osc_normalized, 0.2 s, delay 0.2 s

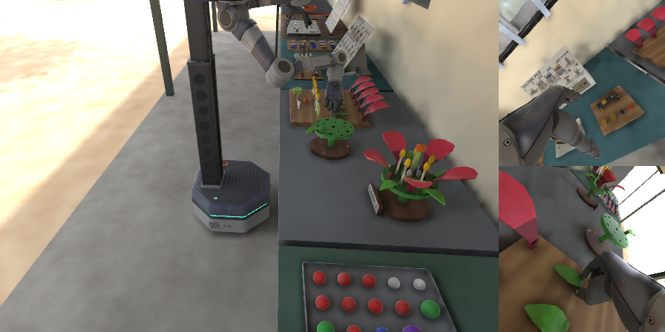R 530 -284 880, -6 -1 -100, 1 -100 1, 2, tips 15 34 124, 16 59 125, 7 44 73, -10 40 65, -21 39 59. L 370 371 1112, -1 0 -100, -100 0 1, 96, tips 15 12 123, 21 -106 124, 4 -106 125, -13 -107 122, -28 -104 102. Base. Camera 272 -1591 1519, -8 81 -58, 100 9 -2

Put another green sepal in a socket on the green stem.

[-0.003, -0.001, 0.136, 0.000, 0.000, 0.000, 1.00, 0.000, 0.000, 0.000, 0.000, 0.000, 0.000, 0.000, 0.000, -0.008, 0.000, 0.000, -0.007, 0.000, 0.000, 0.000, 0.000, 0.000, 0.000, 0.000, 0.000, 0.000, -1.00, 0.000, 0.000, 0.000, 0.000, 0.000, 0.000, 0.000, 0.000, 0.000, 0.000, 0.000, 0.000, 0.000, 0.000, 0.000, 0.000, 0.000, 0.000]
